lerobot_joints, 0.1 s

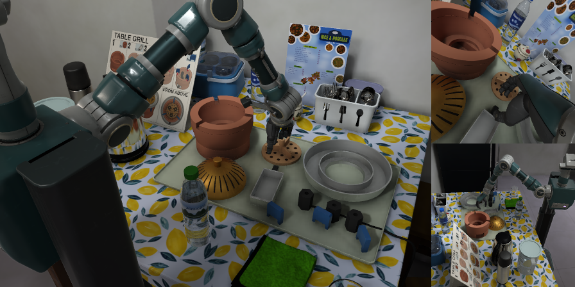R joints 22 128 -129 98 -102 -36 -114, -70 -636 116, 4 16 -99, 43 -90 -13, 42, tips 15 18 124, 24 75 125, 6 75 125, -10 40 66, -21 39 60. Torso joints 729. Base. Camera -560 183 845, 53 -60 -60, -77 -63 -4
{"j1.pos": 21.7, "j2.pos": 128.4, "j3.pos": -129.1, "j4.pos": 98.3, "j5.pos": -102.2, "j6.pos": -35.9, "j7.pos": -114.1, "grip.pos": 44, "thumb_x.pos": 15.2, "thumb_y.pos": 18.2, "thumb_z.pos": 124.4, "index_x.pos": 24.0, "index_y.pos": 75.2, "index_z.pos": 125.4, "middle_x.pos": 6.4, "middle_y.pos": 75.3, "middle_z.pos": 125.0, "ring_x.pos": -9.6, "ring_y.pos": 40.1, "ring_z.pos": 65.8, "little_x.pos": -21.2, "little_y.pos": 38.9, "little_z.pos": 59.9, "t1.pos": 728.8, "forward.pos": 0.0, "left.pos": 0.0, "turn_left.pos": 0.0}

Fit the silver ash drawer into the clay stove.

{"j1.pos": 27.5, "j2.pos": 125.1, "j3.pos": -134.9, "j4.pos": 96.7, "j5.pos": -95.1, "j6.pos": -33.4, "j7.pos": -115.7, "grip.pos": 44, "thumb_x.pos": 15.2, "thumb_y.pos": 18.3, "thumb_z.pos": 124.4, "index_x.pos": 24.0, "index_y.pos": 74.9, "index_z.pos": 125.3, "middle_x.pos": 6.3, "middle_y.pos": 75.5, "middle_z.pos": 125.0, "ring_x.pos": -10.4, "ring_y.pos": 40.0, "ring_z.pos": 65.9, "little_x.pos": -21.3, "little_y.pos": 39.3, "little_z.pos": 59.4, "t1.pos": 728.9, "forward.pos": -0.2, "left.pos": 0.1, "turn_left.pos": 0.0}
